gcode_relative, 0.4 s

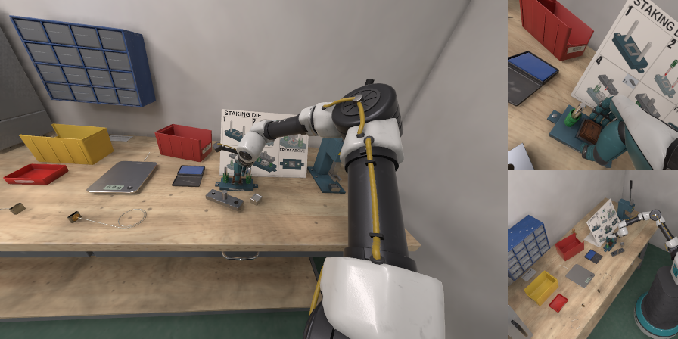R 540 -478 43, 9 9 -99, 72 -70 0, 48, tips 15 15 124, 21 78 125, 4 79 125, -13 79 122, -28 80 109. Base. Head -48 27. Camera 120 -73 456, 54 -66 -53, -73 -67 10

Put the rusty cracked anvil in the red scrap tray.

G91 G1 X0.0 Y0.0 Z0.0 A0.0 B0.0 C0.0 S35.8
M100 (thumb) 0.1 3.9 0.1
M100 (index) 0.0 -7.3 0.0
M100 (middle) 0.1 -7.4 0.0
M100 (ring) 0.0 -8.3 0.1
M100 (little) -0.1 -8.0 0.0
